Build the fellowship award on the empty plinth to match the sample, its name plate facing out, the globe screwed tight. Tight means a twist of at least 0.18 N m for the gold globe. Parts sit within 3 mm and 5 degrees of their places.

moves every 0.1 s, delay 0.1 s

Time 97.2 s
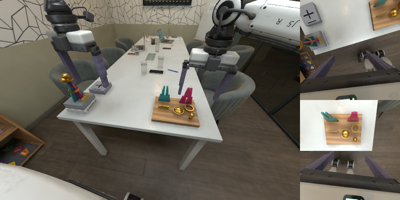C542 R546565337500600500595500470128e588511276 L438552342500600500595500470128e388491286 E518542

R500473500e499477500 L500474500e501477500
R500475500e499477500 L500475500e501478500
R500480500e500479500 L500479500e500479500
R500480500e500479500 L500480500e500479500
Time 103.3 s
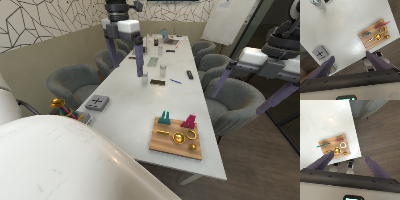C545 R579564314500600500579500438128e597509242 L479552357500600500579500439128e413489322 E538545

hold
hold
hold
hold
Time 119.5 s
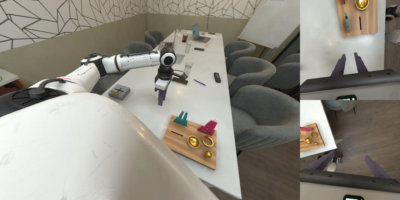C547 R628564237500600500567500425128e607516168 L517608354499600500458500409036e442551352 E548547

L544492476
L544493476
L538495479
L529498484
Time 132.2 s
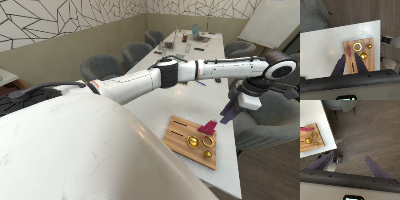C547 R628564237500600500567500425128e607517168 L583600321500600500458500409036e510544329 E548547

L501527501
L500530500
L501529500e497510499
L500525500
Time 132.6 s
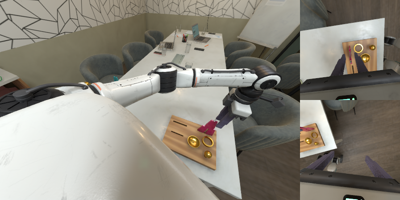C547 R628564237500600500567500425128e607516168 L583612321500600500459500409036e509550328 E548547

L500519500
L500512500
L501505500
hold
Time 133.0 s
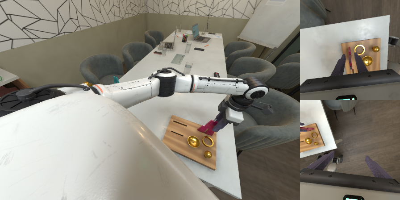C547 R628564237500600500567500425128e607516168 L584620321500600500459500409036e509553328 E548547

hold
L500500500500500500464
hold
L499501500
hold
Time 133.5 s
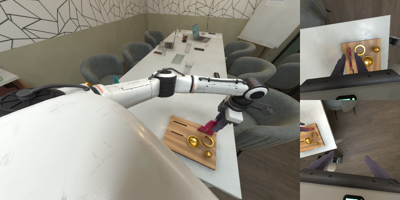C547 R628564237500600500567500425128e607516168 L584621321500600500459500409036e509553328 E548547

L500500500
hold
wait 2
L500492500
L499483501
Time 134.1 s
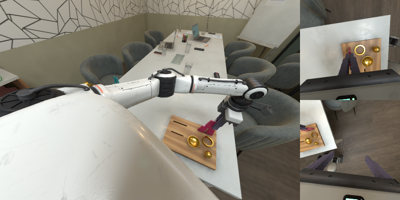C547 R628564237500600500567500425128e607516168 L584621321500600500459500409007e509553328 E548547

L494476504500498500500
L486473509500496500500
L474477517500492500500
L463483524500489501500
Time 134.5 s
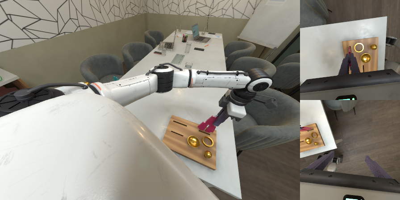C547 R628564237500600500567500425128e607516168 L581611323501600500462500408007e506550332 E548547

L458488528499488501500
L457490528499487501500
L456490528500487501500e459496523
L456489528500487501500
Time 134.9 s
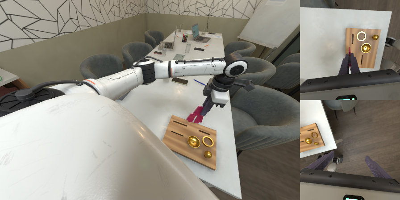C547 R628564237500600500567500425128e607516168 L563605335501600500479500402007e489550344 E548547

L456489529499487501500
L456490528499487501500
L457490528500487501500
L457489528500487501500
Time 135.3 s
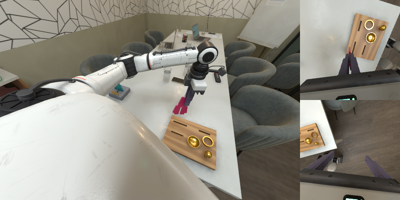C547 R628564237500600500567500425128e607516168 L544600347501600500499500400007e470549351 E548547

L457489528500487501500
L457489528500487501500
L457489529500487500500
L457489528500487500500
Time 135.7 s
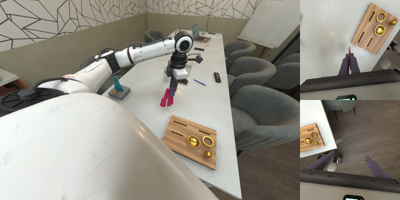C547 R628564237500600500567500425128e607517168 L525595359500600500519500402007e452546354 E548547

L457489528500487501500e465488497
L457489528500487501500
L457489528500487500500
L457489529500487501500
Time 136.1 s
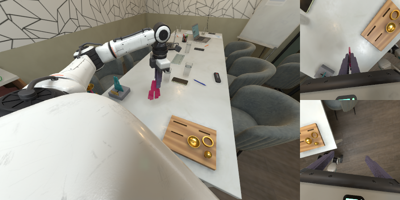C547 R628564237500600500567500425128e607517168 L506591372500600500538500408007e435542352 E548547

L457489529500487501500
L457489528500487500500
L457489528500487500500
L457489528500487501500
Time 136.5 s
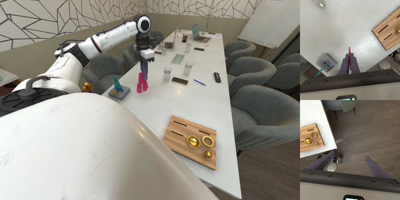C547 R628564237500600500567500425128e607517168 L486586385501600500556499417007e423539349 E548547

L457489528501487501500
L457489528501487501500
L457489528500487500500
L457489529501487500500
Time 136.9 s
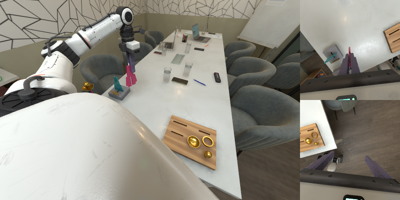C547 R628564237500600500567500425128e607517168 L467581397500600499572499430007e417536346 E548547

L457489528501487501500
L457489529501487501500
L458490529501488501500
L460493527501488501500
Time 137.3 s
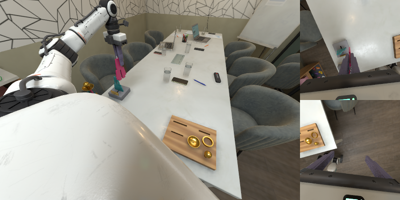C547 R628564237500600500567500425128e607517168 L448576410501600500584499446007e417535346 E548547

L471501520501491501500
L483508512501495502500
L493508506
L498505502500499501500
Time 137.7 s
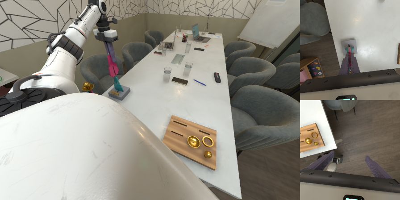C547 R628564237500600500567500425128e607517168 L434576418500600500591500458007e422533348 E548547

L500502501
L500502500
hold
L500501500
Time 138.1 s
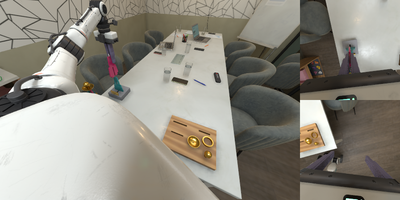C547 R628564237500600500567500425128e607517168 L434578419499600500591500459007e422534348 E548547

hold
L501501500
hold
hold
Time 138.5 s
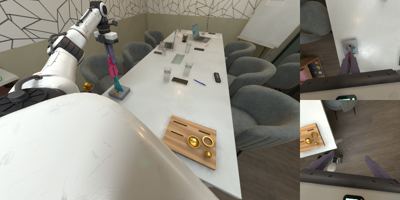C547 R628564237500600500567500425128e607517168 L434579419500600500591500459007e422534348 E548547

hold
L500502500500500499500
L500505500501500499500
L500507500
L500509500
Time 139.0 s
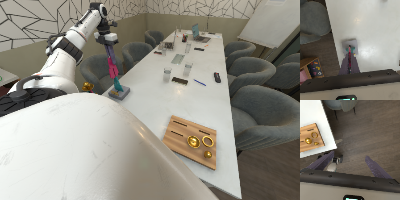C547 R628564237500600500567500425128e607516168 L434580419500600501591500459007e421534348 E548547

L500516500e494502498
L500522499e492503496
L500525499e493504497
L500525500
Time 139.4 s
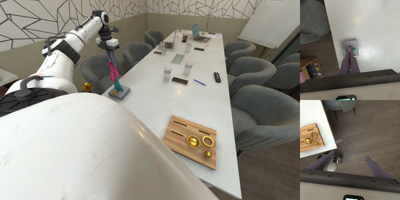C547 R628564237500600500567500425128e607517168 L434588419500600501591500459007e418536346 E548547

L500521500
L500517500
L500514500
L500513500
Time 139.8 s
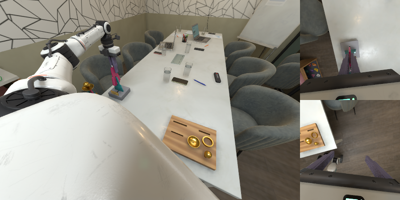C547 R628564237500600500567500425128e607517168 L434597419500600501591500458007e417538345 E548547

L500515500
L500518500
L500522500
L500524499
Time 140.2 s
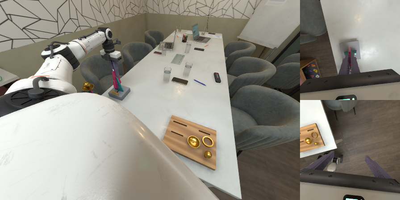C547 R628564237500600500567500425128e607517168 L434606419500600501591500459007e416540345 E548547

L500520499
L500515500
L500511500
L500510500
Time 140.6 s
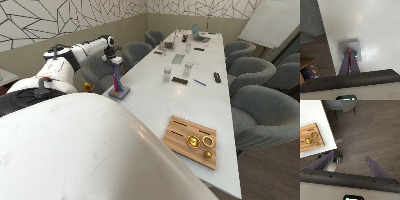C547 R628564237500600500567500425128e607517168 L434613419500600501591500459007e416541345 E548547

L501509500
L501507500
L501504500
hold
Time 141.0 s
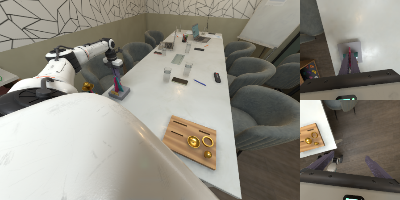C546 R628564237500600500567500425128e607517168 L434616419500600501591500459007e417542345 E548547

hold
L500500500500500500500
hold
hold
hold
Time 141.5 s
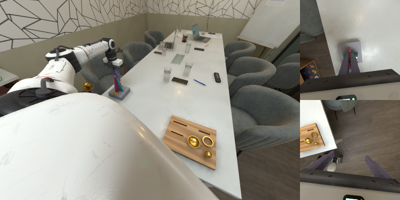C547 R628564237500600500567500425128e607517168 L434616419500600501591500459007e417542345 E548547

L500501500500500500510
hold
hold
hold
L500497500500500500510
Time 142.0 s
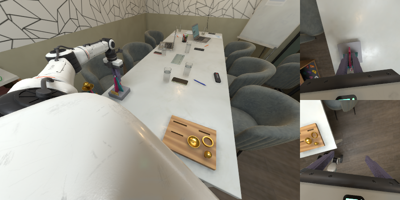C547 R628564237500600500567500425128e607517168 L434617419500600501591500459017e417542345 E548547

L500489500500500499500
L500478500
L500463500
L505456496
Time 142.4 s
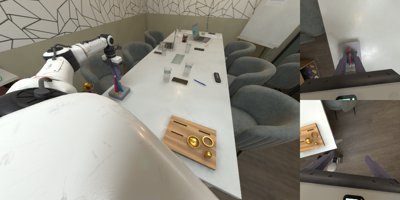C547 R628564237500600500567500425128e607517168 L434610419501600501591500459027e416541345 E548547

L517462487500501500500
L529476478500502500500
L537492471499502500500
L541505467499502500500
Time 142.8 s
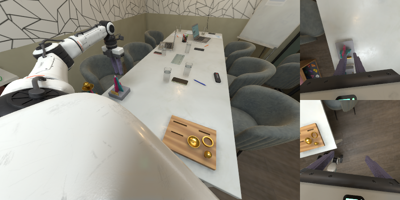C547 R628564237500600500567500425128e607517168 L443595412501600502590500457027e413537343 E548547

L543511466499502500500
L544513466499502500540
L544513467499503499540
L543513467499503499540
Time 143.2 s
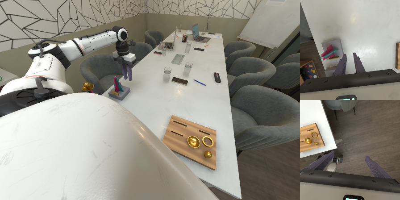C547 R628564237500600500567500425128e607517168 L462600397500600501589501454027e410537342 E548547

L543513467499502499540
L543513467499502500525
L543512467499502500500e517508509
L543512467499502499500
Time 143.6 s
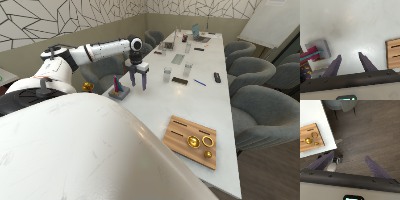C547 R628564237500600500567500425128e607517168 L481605383500600501587501451078e415541344 E548547

L542511467499502499500
L542512467499503500500
L542512468500503500500
L543512467500502500500
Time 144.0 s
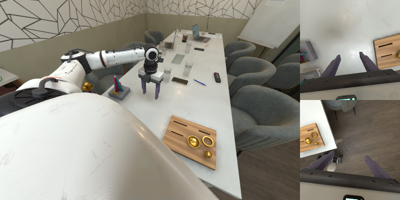C547 R628564237500600500567500425128e607516168 L500610368500600501585500448078e426546349 E548547

L543512467500502499500
L542512468500502499500
L542512468499502500500
L543512467499503500500
